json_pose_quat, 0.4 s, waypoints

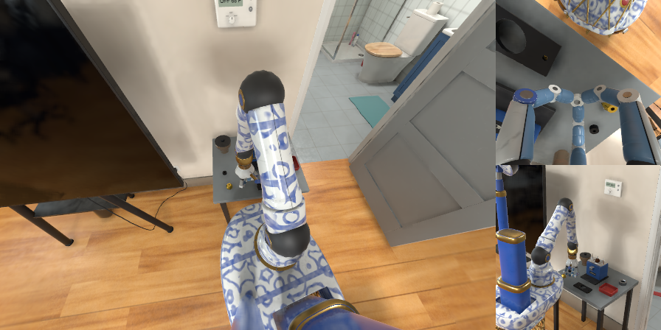R 403 -2 711, -1 0 -100, 16 99 0, 13, tips 0 -16 132, 13 6 132, -12 7 132. Base. Camera 7 127 1477, 53 -19 -83, -34 -94 0
{"arm": {"position": [0.403, -0.002, 0.711], "rotation": [0.007, -0.080, -0.997, 0.002], "gripper": 0.013, "thumb": [0.000, -0.016, 0.132], "index": [0.013, 0.006, 0.132], "middle": [-0.012, 0.007, 0.132]}, "base": [0.000, 0.000, 0.000]}

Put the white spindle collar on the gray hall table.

{"arm": {"position": [0.399, 0.001, 0.666], "rotation": [0.002, -0.107, -0.994, -0.002], "gripper": 0.001, "thumb": [0.000, -0.013, 0.129], "index": [0.007, 0.003, 0.129], "middle": [-0.005, 0.003, 0.127]}}
